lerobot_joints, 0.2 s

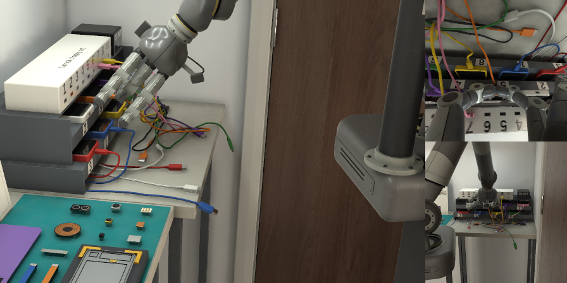R joints -23 27 37 116 34 8 -153, 361 562 958, 8 65 -76, -98 19 6, 0, tips 0 -11 158, 30 119 162, 0 7 161, -30 119 162. Torso joints 708. Base. Camera -944 607 1415, 90 -17 -39, -16 -99 4
{"j1.pos": -22.6, "j2.pos": 26.9, "j3.pos": 37.0, "j4.pos": 116.3, "j5.pos": 34.4, "j6.pos": 7.9, "j7.pos": -153.1, "grip.pos": 0, "thumb_x.pos": 0.0, "thumb_y.pos": -11.1, "thumb_z.pos": 158.5, "index_x.pos": 30.3, "index_y.pos": 119.4, "index_z.pos": 161.5, "middle_x.pos": 0.0, "middle_y.pos": 6.6, "middle_z.pos": 161.2, "ring_x.pos": -30.3, "ring_y.pos": 119.3, "ring_z.pos": 161.8, "t1.pos": 708.2, "forward.pos": 0.0, "left.pos": 0.0, "turn_left.pos": 0.0}

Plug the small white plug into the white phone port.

{"j1.pos": -24.5, "j2.pos": 27.4, "j3.pos": 35.4, "j4.pos": 115.0, "j5.pos": 33.9, "j6.pos": 8.2, "j7.pos": -152.4, "grip.pos": 0, "thumb_x.pos": 0.0, "thumb_y.pos": 3.6, "thumb_z.pos": 148.0, "index_x.pos": 30.3, "index_y.pos": 111.4, "index_z.pos": 167.5, "middle_x.pos": 0.0, "middle_y.pos": -18.4, "middle_z.pos": 143.2, "ring_x.pos": -30.3, "ring_y.pos": 111.3, "ring_z.pos": 167.8, "t1.pos": 708.2, "forward.pos": 0.0, "left.pos": 0.0, "turn_left.pos": 0.0}
